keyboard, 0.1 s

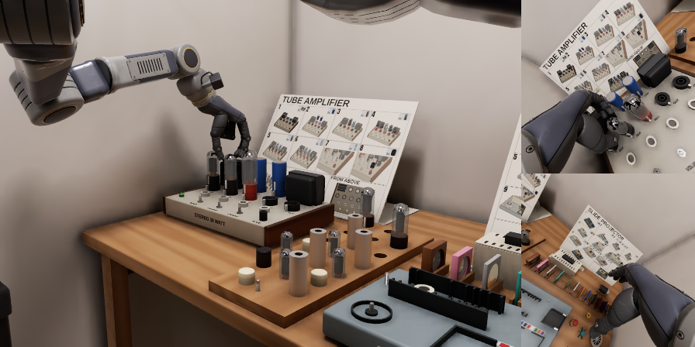R 401 10 486, 0 100 0, 69 0 73, 96, tips 15 -12 123, 21 106 124, 4 106 125, -13 107 122, -28 104 102. L -70 196 1105, 1 100 1, -80 1 -60, 36, tips 15 -21 124, 24 -72 125, 6 -72 125, -10 -41 63, -22 -40 58. Base. Camera 342, 0 22 98, 100 0 0

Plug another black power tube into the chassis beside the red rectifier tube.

L> d10 r11 s5 z3 ring 0 0 1
